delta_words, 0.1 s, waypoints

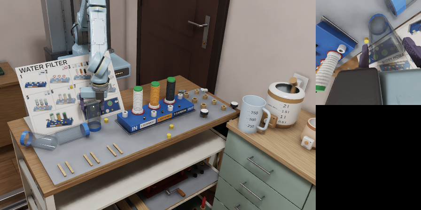R -205 667 1091, 0 100 1, -99 0 -10, 70. Base. Camera 1584, 3 51 86, 100 -5 0

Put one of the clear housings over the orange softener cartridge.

R left 3 down 8 near 5 tipnear 1 close 53 B500501500
